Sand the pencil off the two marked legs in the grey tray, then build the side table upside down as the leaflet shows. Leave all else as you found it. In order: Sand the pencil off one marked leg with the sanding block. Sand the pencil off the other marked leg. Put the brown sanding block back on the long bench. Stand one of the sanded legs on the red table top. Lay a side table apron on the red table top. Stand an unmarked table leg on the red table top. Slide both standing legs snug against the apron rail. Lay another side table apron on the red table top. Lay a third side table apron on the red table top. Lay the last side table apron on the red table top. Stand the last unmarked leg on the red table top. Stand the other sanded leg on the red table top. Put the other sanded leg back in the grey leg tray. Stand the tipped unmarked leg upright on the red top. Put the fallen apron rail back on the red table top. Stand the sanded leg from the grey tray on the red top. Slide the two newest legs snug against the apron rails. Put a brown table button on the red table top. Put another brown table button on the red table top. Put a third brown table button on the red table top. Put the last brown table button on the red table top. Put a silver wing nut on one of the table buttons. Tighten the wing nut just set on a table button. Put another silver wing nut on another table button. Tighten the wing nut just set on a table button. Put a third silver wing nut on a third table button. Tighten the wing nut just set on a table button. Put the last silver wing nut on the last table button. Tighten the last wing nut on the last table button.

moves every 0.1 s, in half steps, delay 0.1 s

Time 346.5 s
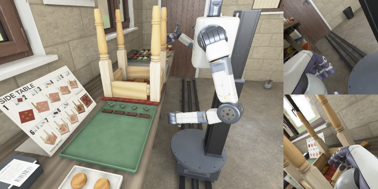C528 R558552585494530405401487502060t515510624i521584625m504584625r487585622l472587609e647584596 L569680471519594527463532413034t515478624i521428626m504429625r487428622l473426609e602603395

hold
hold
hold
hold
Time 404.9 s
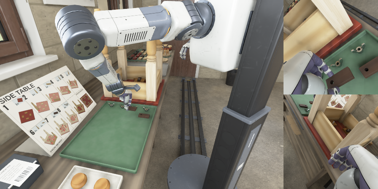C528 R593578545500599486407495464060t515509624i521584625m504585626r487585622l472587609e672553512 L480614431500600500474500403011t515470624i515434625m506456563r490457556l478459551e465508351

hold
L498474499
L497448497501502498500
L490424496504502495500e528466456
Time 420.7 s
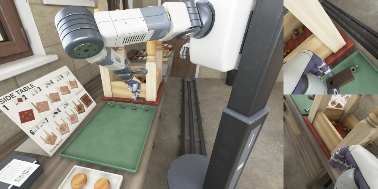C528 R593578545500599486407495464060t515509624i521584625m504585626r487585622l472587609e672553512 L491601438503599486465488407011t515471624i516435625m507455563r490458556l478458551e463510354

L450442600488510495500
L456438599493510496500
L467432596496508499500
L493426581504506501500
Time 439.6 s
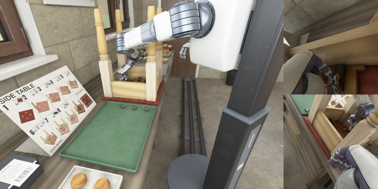C528 R593578546500599486407495464060t515509624i521584625m504585626r487585622l472587609e672553512 L464612520500600500596500530005t516467624i516439625m507455563r490457556l478459551e481532451

Lt500501500i500499500
Lt500503500i500496500
Lt500505500i500494500
Lt499510500i499490500m500502503r500502504l500501502
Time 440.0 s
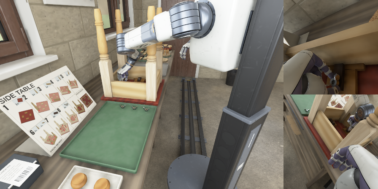C528 R593578545500599486407495464060t515509624i521584625m504585626r487585622l472587609e672553512 L464613520500600500595500530008t516469624i516437625m507455563r490457556l478459551e482533451

Lt499508500i499493500m500501506r500501503l501502505
Lt499505500r500502507l500501504
L502498501500504500500m499500506r500500504
L504490501500516500500m499500506r500500504l500500502
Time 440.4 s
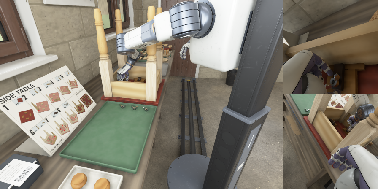C528 R593578545500599486407495464060t515509624i521584625m504585626r487585622l472587609e672553512 L464613520500600500596500530020t515478624i515429625m507456568r490459561l478460555e482533451

L507482504500528500500r500500502
L507484514500524500500r500500502
L507492525r500500502l500500502
L516498530m500500501r500500502
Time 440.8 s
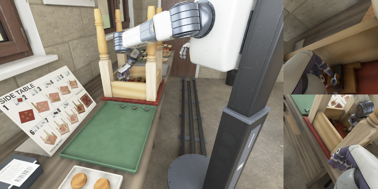C528 R593578545500599486407495464060t515509624i521584625m504585626r487585622l472587609e672553512 L465611521500600500599500516020t515478624i515429625m506456573r490459564l478460557e479531449

L524500527r500501501e524498524
L532502515r500501501l501500501e518498519
L536500505i500502500
L536500492i500503500
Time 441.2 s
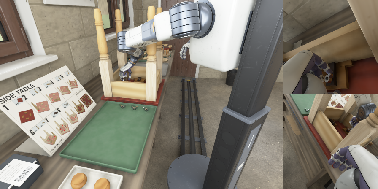C528 R593578546500599486407495464060t515509624i521584625m504585626r487585622l472587609e672553512 L469611525500600500599500516022t515478624i515426625m506456574r490460566l478460559e483531453

L531500482i500505500l500501501
L522502472i500506500
L512502465i500507499
L496502462i500505499
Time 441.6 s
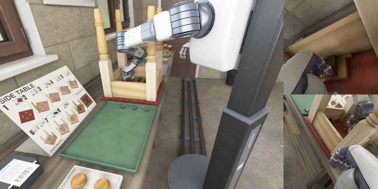C528 R593578546500599486407495464060t515509624i521584625m504585626r487585622l472587609e672553512 L475611522500600500599500515021t515478624i515428626m506456574r490460566l478461560e482531452

L486500464
L474502472
L465502483i499498501
L463502497i499496501
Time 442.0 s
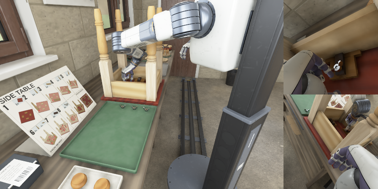C528 R593578545500599486407495464060t515509624i521584625m504585626r487585622l472587609e672553512 L472611517500600500599500515018t515478624i516434624m506456574r490460566l478461560e477530447

L462502507i498494501e499494502
L470502519i498493501e508494509
L478500528i499493501e517498520
L493500536i499494501
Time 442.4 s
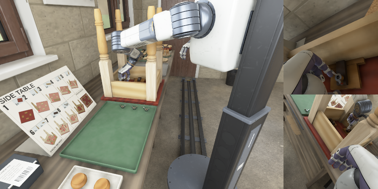C528 R593578545500599486407495464060t515509624i521584625m504585626r487585622l472587609e672553512 L466611518500600500599500516019t515478624i514431625m506456574r490460566l478461560e476530447

L504500538i500496500
L516500533
L526500525i501500500
L532500515i501502500
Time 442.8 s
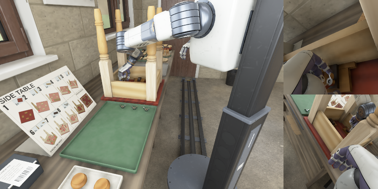C528 R593578545500599486407495464060t515509624i521584625m504585626r487585622l472587609e672553512 L467611524501600500599500516023t515478624i514424626m506456574r490460566l478461560e481531452

L534500503i501504500
L535500491i501506499
L531500479i501507499
L522502469i501508499
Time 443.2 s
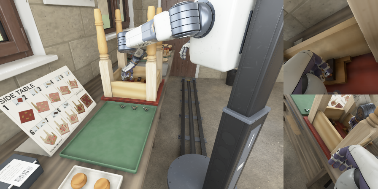C528 R593578546500599486407495464060t515509624i521584625m504585626r487585622l472587609e672553512 L473611525500600500599500516023t515478624i515423626m506456574r490460566l478461560e483531453

L510502464i500508499e474494478
L496502462i500506499e473490476
L482500466
L473500474i499500500
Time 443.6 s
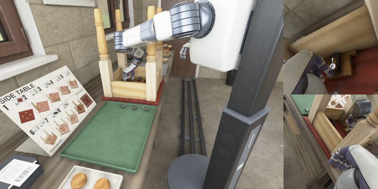C528 R593578546500599486407495464060t515509624i521584625m504585626r487585622l472587609e672553512 L474611519500600500599500515018t515478624i516433624m506456574r490460566l478461560e479530450

L466502484
L464502498i498496501
L462502510i498494501
L469502521i498492501
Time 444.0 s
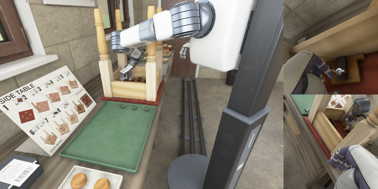C528 R593578545500599486407495464060t515509624i521584625m504585626r487585622l472587609e672553512 L469611516500600500599500516017t515478624i516435624m506456574r490460566l478461560e476530446

L479502530i499492501
L494502534i499493501
L505500536
L518500531
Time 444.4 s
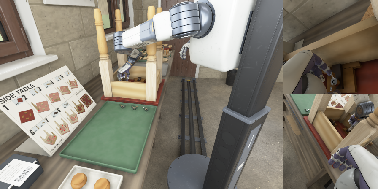C528 R593578545500599486407495464060t515509624i521584625m504585626r487585622l472587609e672553512 L465611522501600500599500516021t515478624i514426625m506456574r490460566l478461560e479531449

L527500524i501500500
L535500512i501502500
L536500502i501504500
L536500489i501506500
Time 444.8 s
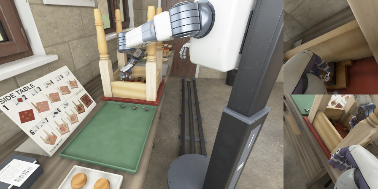C528 R593578546500599486407495464060t515509624i521584625m504585626r487585622l472587609e672553512 L470611526500600500599500516024t515478624i514422626m506456574r490460566l478461560e483531453

L530500478i501508499e486494488
L519502469i501510499e479492482
L507502464i500509499
L492502461i500506499
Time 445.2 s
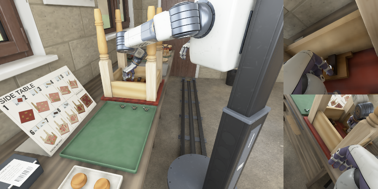C528 R593578546500599486407495464060t515509624i521584625m504585626r487585622l472587609e672553512 L475611522500600500599500515020t515478624i516429625m506456574r490460566l478461560e482531452

L481500464
L470500477i499500500
L465500488i498497501
L463502502i498495501
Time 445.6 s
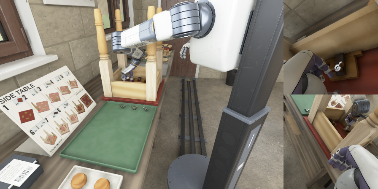C528 R593578545500599486407495464060t515509624i521584625m504585626r487585622l472587609e672553512 L471611516500600500599500515017t515478624i516436624m506456574r490460566l478461560e477530447

L464502511i498493501
L470502522i499492501
L481500531i499492501
L495500536i499493500
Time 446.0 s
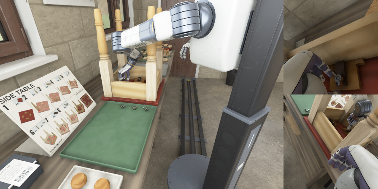C528 R593578545500599486407495464060t515509624i521584625m504585626r487585622l472587609e672553512 L465611519500600500599500516019t515478624i514431625m506456574r490460566l478461560e477530447

L510500538i500496500
L522500530
L530500523i501502500e523498520
L535500509i501504500e512496513
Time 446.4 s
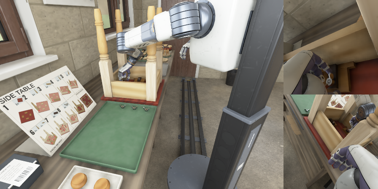C528 R593578546500599486407495464060t515509624i521584625m504585626r487585622l472587609e672553512 L467611525500600500599500516023t515478624i514423626m506456574r490460566l478461560e482531452

L535500499i501506500
L533500486i501507500
L527500476i501508499
L518502468i500509499
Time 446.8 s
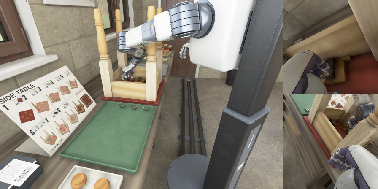C528 R593578546500599486407495464060t515509624i521584625m504585626r487585622l472587609e672553512 L473611524500600500599500516023t515478624i515424626m506456574r490460566l478461560e483531453

L506502463i500508499
L489500464
L478500467
L469502478i499499500
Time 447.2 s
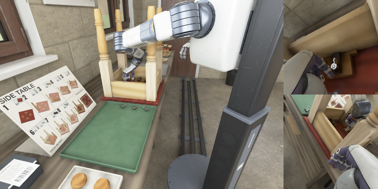C528 R593578546500599486407495464060t515509624i521584625m504585626r487585622l472587609e672553512 L474611518500600500599500515018t515478624i516434625m506456574r490460566l478461560e479531449

L464502490i498497500
L463502502i498495501
L465502512i498493501
L473502524i499492501e514496517
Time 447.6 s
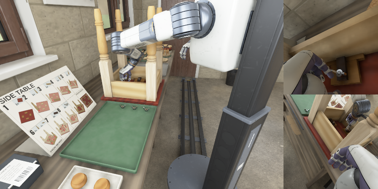C528 R593578545500599486407495464060t515509624i521584625m504585626r487585622l472587609e672553512 L468611517500600500599500516017t515478624i515435625m506456574r490460566l478461560e476531446

L484500534i499492501
L500498537
L512500532i500496500
L514500520
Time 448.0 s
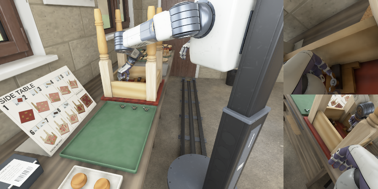C528 R593578545500599486407495464060t515509624i521584625m504585626r487585622l472587609e672553512 L465611522501600500599500516022t515478624i514425626m506456574r490460566l478461560e479530450

Li501501500
Li501503500
Li501505500
Li501506500
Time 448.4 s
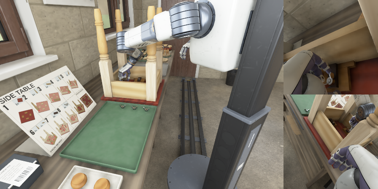C528 R593578545500599486407495464060t515509624i521584625m504585626r487585622l472587609e672553512 L467612524500600500599500516023t515478624i514424626m506456574r490460566l478461560e482531452

hold
Li501506499
Li501506499
Li501507499
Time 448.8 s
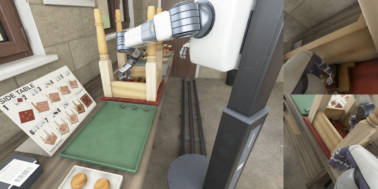C528 R593578545500599486407495464060t515509624i521584625m504585626r487585622l472587609e672553512 L467611524500600500599500516022t515478624i515426626m506456574r490460566l478461560e482531452

hold
L502500501i501507499
L505500504
L510500506
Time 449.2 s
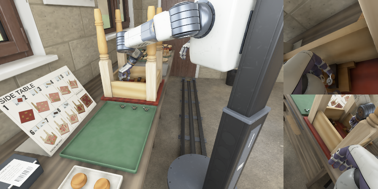C528 R593578545500599486407495464060t515509624i521584625m504585626r487585622l472587609e672553512 L466612524500600500599500516021t515478624i515428625m506456574r490460566l478461560e482531452

L515500508i501506499
L516500506
L517500504
L519500503i501507499
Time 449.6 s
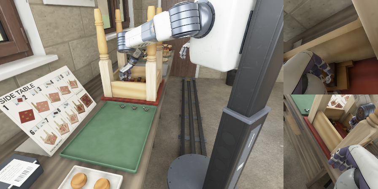C528 R593578545500599486407495464060t515509624i521584625m504585626r487585622l472587609e672553512 L468612525500600500599500516021t515478624i515427626m506456574r490460566l478461560e483531453

L520500501i501508499
L521500500i501510498
L523500498i500512498
L522500496i500514498
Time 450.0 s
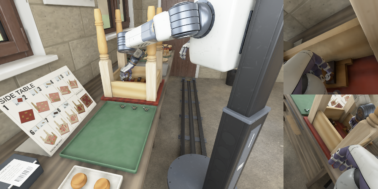C528 R593578546500599486407495464060t515509624i521584625m504585626r487585622l472587609e672553512 L470611525500600500599500516023t515478624i516423626m506456574r490460566l478461560e483531453

L524500494i500516498
L500498500500500500500i500518497
Li500520496
Li501520496
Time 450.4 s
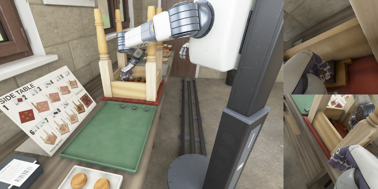C528 R593578546500599486407495464060t515509624i521584625m504585626r487585622l472587609e672553512 L470611525499600500599501516022t515478624i515425626m506456574r490460566l478461560e483531453

Li501517496
hold
L511498499i502516496
L514498499
L518498497
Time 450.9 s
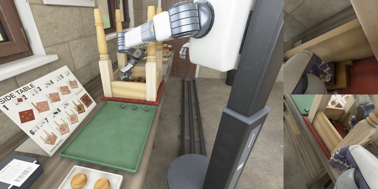C528 R593578546500599486407495464060t515509624i521584625m504585626r487585622l472587609e672553512 L469611525499600500599501516021t515478624i514428625m506457574r490460566l478461560e483531453

L524498497i501516496
L530498497i501517496
L531498495
L528498495i501520496
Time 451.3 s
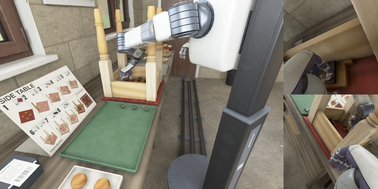C528 R592578546500599486407495464060t515509624i521584625m504585626r487585622l472587609e672553512 L470611525499600501599501516022t515478624i515425626m506456574r490460566l478461560e483531452

L525498495i501523495
Li501525495
L518498495i502527494
L498494499i502528494
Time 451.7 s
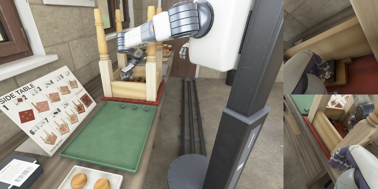C528 R592578546500599486407495464060t515509624i521584625m504585626r487585622l472587609e672553512 L471611525499600501599501516024t515478624i515422626m506456574r490460566l478461560e483531452

L482484500497502497500i500514498
L483462498490510496500t500496499i500508498m500500499r500500499l501499499
L494442498483520496500t501491498i501505498m500500497r500500497l501500497
L498440499478526494500t501488498i501504499l501500497
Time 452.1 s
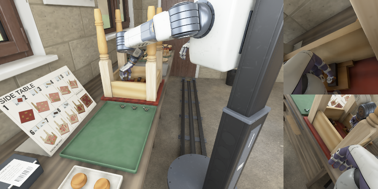C528 R593578546500599486407495464060t515509624i521584625m504585626r487585622l472587609e672553512 L468608525500600498599500513017t515477624i515434625m506457574r490460566l479461560e481530452

L497448500478532492500t501490498i501505499m500500497r500500497l501500497e486458501
L497452500478534489500t499505502i499495502m500500502r500500502l500500502
L498446499479534490500r500500502l500500502
L501444498481536489500m500500502
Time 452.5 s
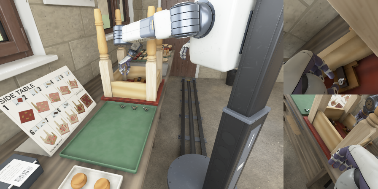C528 R593578546500599486407495464060t515509624i521584625m504585626r487585622l472587609e672553512 L468598524503599484600495493006t516467622i516437624m506457571r490460563l479461557e478522452

L503442500484536488500m500500501r500500501l500500501
L503446500488536487500m500500501
L504446498489536485500
L505450497493538483500
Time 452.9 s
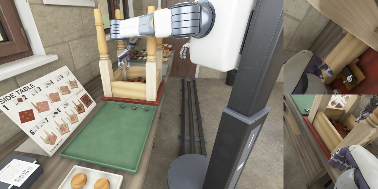C528 R593578545500599486407495464060t515509624i521584625m504585626r487585622l472587609e672553512 L469587523505596472595486471017t515475625i515430626m506457574r490460566l479461559e475516450

L507452495496538483500
L509458492498538485500
L511462491500536484500e475476470
L511468488503536484500
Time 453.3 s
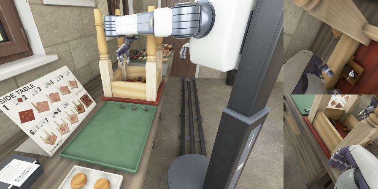C528 R593578545500599486407495464060t515509624i521584625m504585626r487585622l472587609e672553512 L470577522508594466582475449017t515476625i515430626m506457574r490460566l479461559e471511445

L512476484504538483500
L513482479507538482500
L514488475510536485500
L514496469512536486500
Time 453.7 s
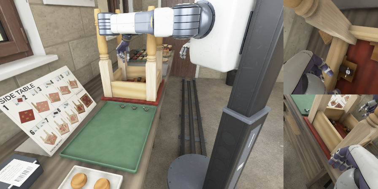C528 R593578546500599486407495464060t515509624i521584625m504585626r487585622l472587609e672553512 L472572519509594467564469430017t515476625i515430626m506457574r490460566l479461559e465509437

L513500464515536486500
L513508458516536488500
L512512452518536489500
L510518445518536489500e475510417
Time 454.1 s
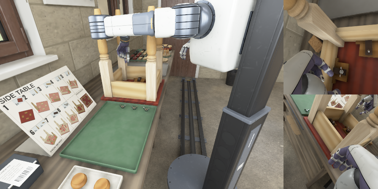C528 R593578546500599486407495464060t515509624i521584625m504585626r487585622l472587609e672553512 L475572513510596473542472414017t515476625i515430626m506457574r490460566l479461559e459511424

L509522441519534490500
L508526433519534493500
L506528426522534496500
L504532419524534497500
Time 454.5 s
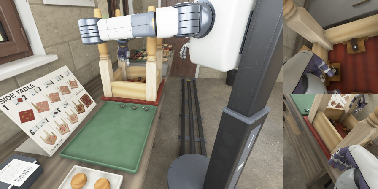C528 R593578545500599486407495464060t515509624i521584625m504585626r487585622l472587609e672553512 L477576502510598483519482404017t515476625i515430626m506457574r490460566l479461559e455513407

L501536413522532496500
L498536411518532497500
L494532413510530498500
L484520425493526496500
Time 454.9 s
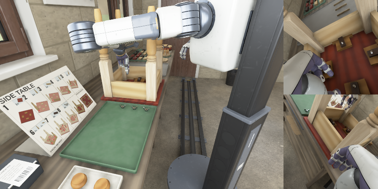C528 R593578545500599486407495464060t515509624i521584625m504585626r487585622l472587609e672553512 L477583487510599496497496400017t515476625i515430626m506457574r490460566l479461559e454516386

L472508435474520496500
L459504432469520496500
L453518420472520499500
L458544411484518500500
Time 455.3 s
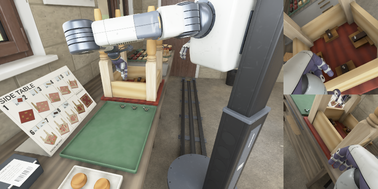C528 R593578546500599486407495464060t515509624i521584625m504585626r487585622l472587609e672553512 L473585472510598484481486403017t515476625i515430626m506457574r490460566l479461559e455514378

L475570417496514502500
L491592428507512504500
L505602443516512506500
L514600457526510507500
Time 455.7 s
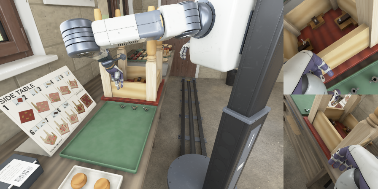C528 R593578545500599486407495464060t515509624i521584625m504585626r487585622l472587609e672553512 L467597456507597478471481406017t515476625i515430626m506457574r490460566l479461559e457515369

L516586466530508508500
L513556479527506508500
L508528488520502507500
L503508497513500503500
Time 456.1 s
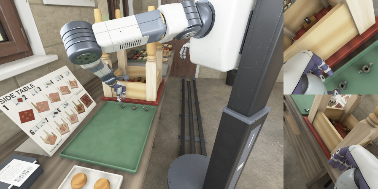C528 R593578545500599486407495464060t515509624i521584625m504585626r487585622l472587609e672553512 L469614449502600495466495406017t515476625i515430626m506457574r490460566l479461559e459517364

hold
hold
hold
L500502500
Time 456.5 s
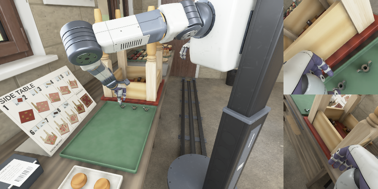C528 R593578546500599486407495464060t515509624i521584625m504585626r487585622l472587609e672553512 L470615449500600500466500406017t515476625i515430626m506457574r490460566l479461559e460517363

L499516502
L497532500499502502500e494510519
L497542500e493516526
L496540499
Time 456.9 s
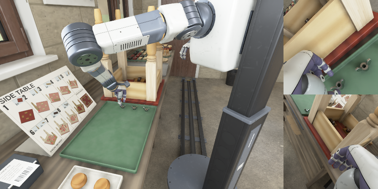C528 R593578545500599486407495464060t515509624i521584625m504585626r487585622l472587609e672553512 L469619449500600500466500406017t515476625i515430626m506457574r490460566l479461559e459518364

L500532500
L500522497
L500512500
hold
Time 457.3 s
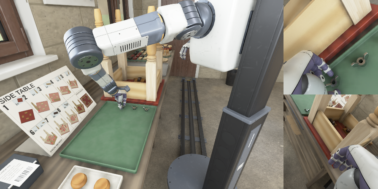C528 R593578545500599486407495464060t515509624i521584625m504585626r487585622l472587609e672553512 L469624449499600500465500406017t515476625i515430626m506457574r490460566l479461559e459521368

hold
Lt501494500i500507500
Li500511500
Lt500494500i500507500
Lt500495500i501507499
